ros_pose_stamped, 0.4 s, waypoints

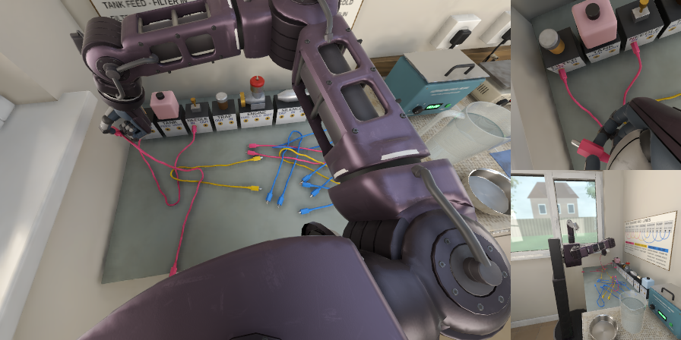R 455 182 201, -11 84 -53, 35 -46 -81, 2, tips 14 30 90, 15 50 91, 5 38 53, -8 37 47, -19 36 42. Base. Head -19 62. Camera 112 -23 521, 44 -15 -88, -33 -94 0
pose: {position: {x: 0.4549, y: 0.1821, z: 0.2006}, orientation: {x: -0.854, y: -0.186, z: -0.039, w: 0.484}}
gripper: {position: 0.0018}
thumb: {thumb_x: 0.0144, thumb_y: 0.0298, thumb_z: 0.0903}
index: {index_x: 0.0154, index_y: 0.0505, index_z: 0.0914}
middle: {middle_x: 0.0052, middle_y: 0.0378, middle_z: 0.0529}
ring: {ring_x: -0.0083, ring_y: 0.0367, ring_z: 0.0466}
little: {little_x: -0.0186, little_y: 0.0355, little_z: 0.0422}
base: {forward: 0.0000, left: 0.0000, turn_left: 0.000}
head: {pan: -0.339, tilt: 1.084}

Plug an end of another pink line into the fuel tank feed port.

pose: {position: {x: 0.4997, y: 0.1586, z: 0.1422}, orientation: {x: -0.902, y: -0.039, z: -0.133, w: 0.408}}
gripper: {position: 0.0000}
thumb: {thumb_x: 0.0169, thumb_y: 0.0457, thumb_z: 0.0808}
index: {index_x: 0.0185, index_y: 0.0354, index_z: 0.0820}
middle: {middle_x: 0.0052, middle_y: 0.0378, middle_z: 0.0530}
ring: {ring_x: -0.0084, ring_y: 0.0364, ring_z: 0.0465}
little: {little_x: -0.0183, little_y: 0.0351, little_z: 0.0426}
head: {pan: -0.337, tilt: 1.083}
